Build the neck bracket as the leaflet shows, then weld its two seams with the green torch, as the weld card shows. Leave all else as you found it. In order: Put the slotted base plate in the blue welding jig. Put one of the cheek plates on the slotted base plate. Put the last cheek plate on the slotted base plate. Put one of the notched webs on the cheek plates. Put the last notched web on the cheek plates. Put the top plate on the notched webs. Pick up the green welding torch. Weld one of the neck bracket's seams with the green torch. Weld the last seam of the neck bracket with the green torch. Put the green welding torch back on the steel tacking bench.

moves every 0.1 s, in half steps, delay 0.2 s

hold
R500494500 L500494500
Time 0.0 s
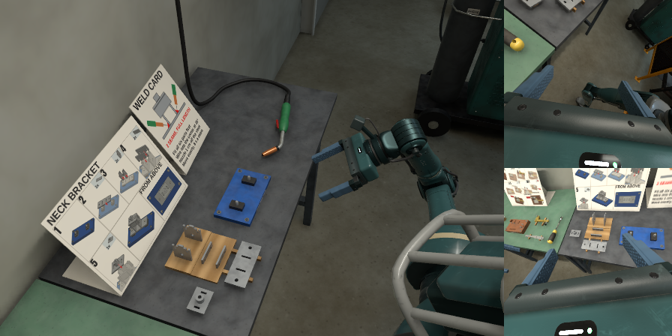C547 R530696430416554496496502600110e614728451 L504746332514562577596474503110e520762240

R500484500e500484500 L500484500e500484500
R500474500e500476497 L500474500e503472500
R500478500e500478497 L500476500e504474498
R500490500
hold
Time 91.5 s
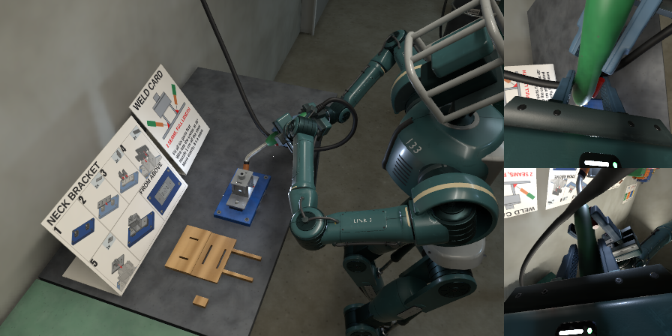C547 R521740523419482444550528418034e617710592 L513748522473571565554567449043e528722412

R498500500
L499500502
R498500500 L499500502
L498498500
R498498500 L498498500
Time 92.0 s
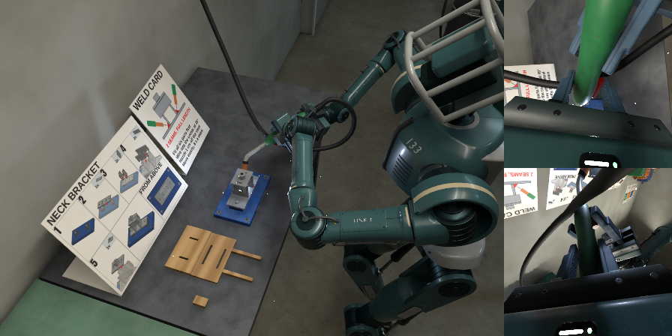C547 R520741524419482444550528418034e616711592 L512748522473571565554567449043e528722413

R498498500 L498498500
R498500500 L496500501
R498500500
L498498500
R498498500 L498498500
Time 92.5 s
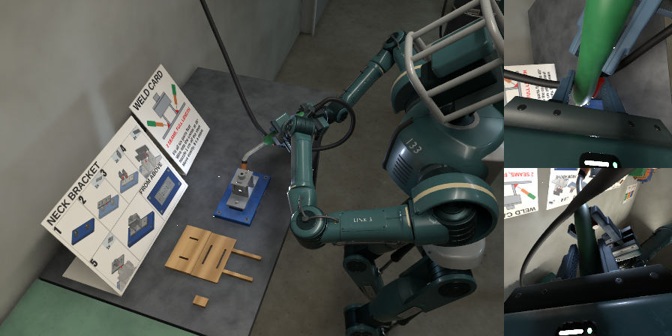C547 R519741524419482444550528418034e616711592 L511748523473571565554567449043e528722413

L496498501
R498500500
L498500500
R498500500 L498498500
L496498501
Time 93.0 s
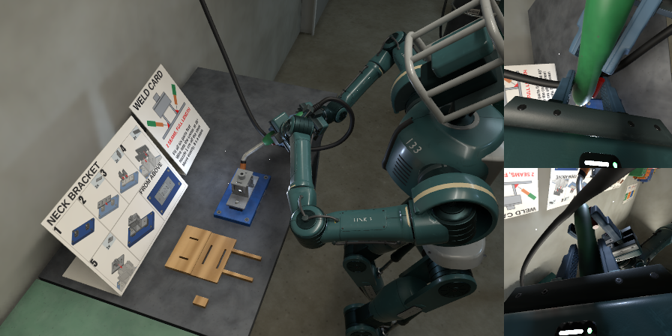C547 R518741524419482444550528418034e616711592 L511748523473571565554567449043e528722413

R498498500
R498498500 L496498501
R498500500
R498500500 L496500501
hold
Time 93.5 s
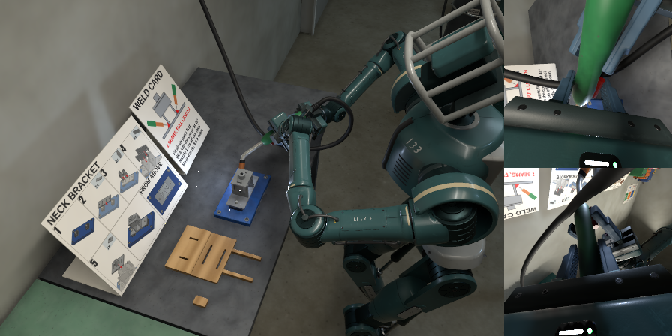C547 R517740525419482444550528418034e616712592 L510748523473571565554567449043e528721413

R498498500 L498498500
L496498501
R498498500
R498500500 L496498501
R498498500
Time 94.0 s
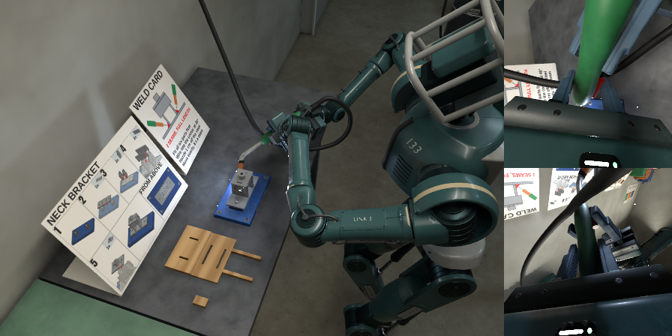C547 R517741525419482444550528418034e615712592 L509748523473571565554567449043e528721414

L499498502
R498500500 L499498502
L496498501
hold
L500498500500500500519
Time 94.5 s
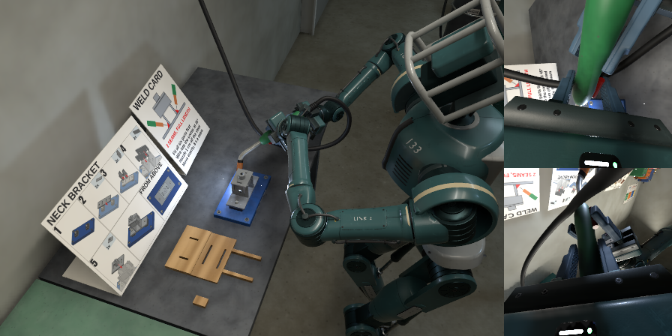C547 R516741525419482444550528418034e615713592 L508748524473571565554567449043e528721414

hold
hold
hold
R500496500
R500496500
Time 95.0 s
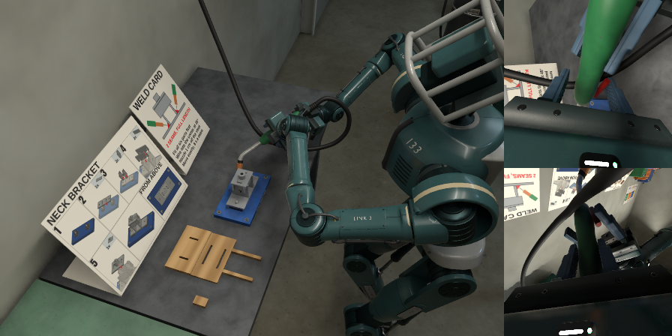C547 R516741525419482444551528418034e615713592 L508748524473571565554567449062e528721414

hold
hold
R500496502 L507486488
R503494503 L513470478
R504488507 L518454473
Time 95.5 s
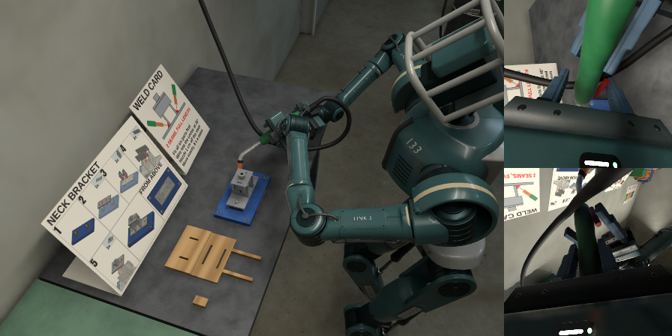C547 R516741525419482444551528418034e615713592 L509747523473572565554567449062e527720413

R505482511 L522442474
R507466521500498498500 L521428486498500499500
R508448525504494499500 L520416497497498497500
R499436515510486500500 L516410490503490495500
R489428497516480498500 L508412473511484493500
